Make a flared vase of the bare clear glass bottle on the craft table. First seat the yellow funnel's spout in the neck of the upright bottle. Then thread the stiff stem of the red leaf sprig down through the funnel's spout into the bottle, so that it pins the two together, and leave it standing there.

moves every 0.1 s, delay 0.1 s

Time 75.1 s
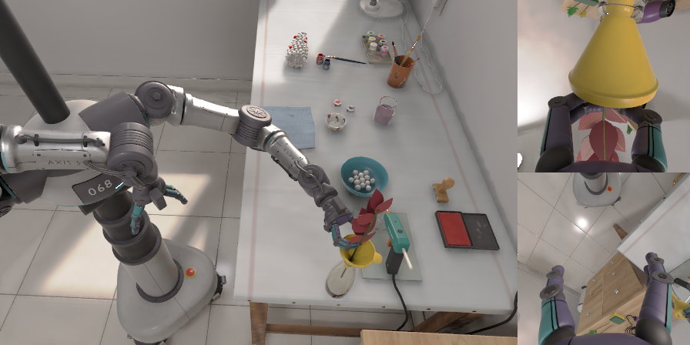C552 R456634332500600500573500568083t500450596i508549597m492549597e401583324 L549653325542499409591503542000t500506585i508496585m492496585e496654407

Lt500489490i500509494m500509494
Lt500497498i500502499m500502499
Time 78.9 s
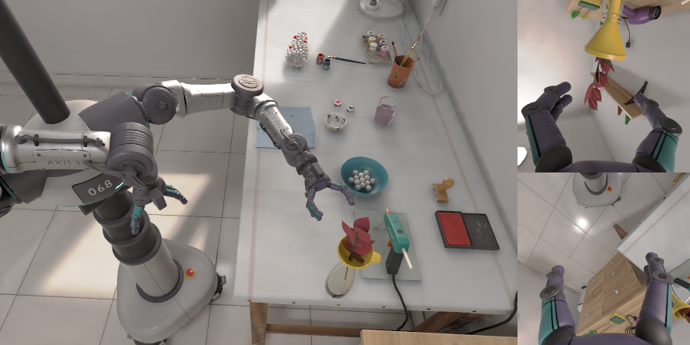C552 R456634332500600500573500568083t500450596i508549597m492549597e401583324 L540650345542500409591503542066t500538593i508461594m492461594e491649430

hold
hold
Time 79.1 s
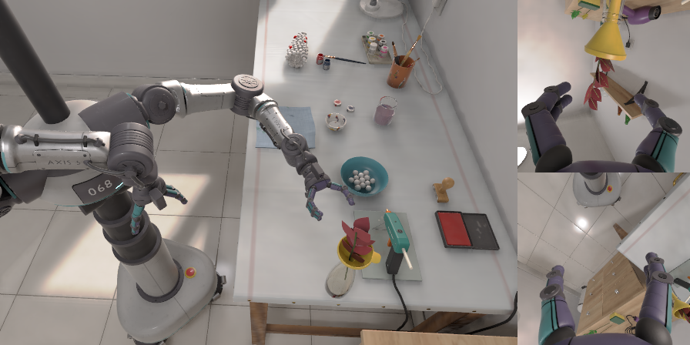C552 R456634332500600500573500568083t500450596i508549597m492549597e401583324 L540650345542500409591503542066t500538593i508461594m492461594e491649430

done
